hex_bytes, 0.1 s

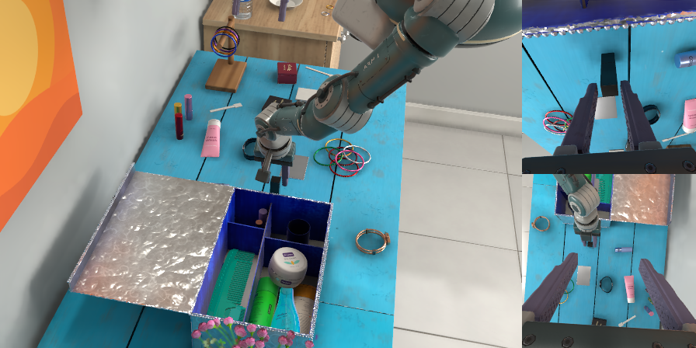R 18 600 1177, -9 91 -40, -98 -1 20, 80. L 69 966 1100, 8 94 34, -98 1 21, 29. Camera 1041, 2 65 76, 100 -4 0

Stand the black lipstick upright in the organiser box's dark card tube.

800800800800800800000800800800800800800A7F
